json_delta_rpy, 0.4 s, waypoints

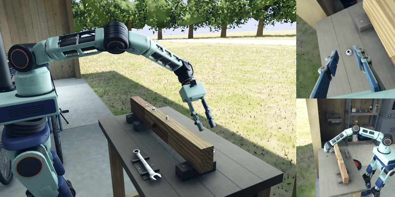R 633 -360 111, -4 -64 -77, -98 16 -8, 42. Base. Camera 25 -1009 492, 44 85 -29, 88 -48 -4

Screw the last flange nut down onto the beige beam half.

{"arm": {"position": {"x": 3.2, "y": -10.8, "z": -2.0}, "rotation": {"roll": -2.1, "pitch": 5.1, "yaw": 5.2}}, "base": {"forward": -0.1, "left": -0.1, "turn_left": 0.0}}
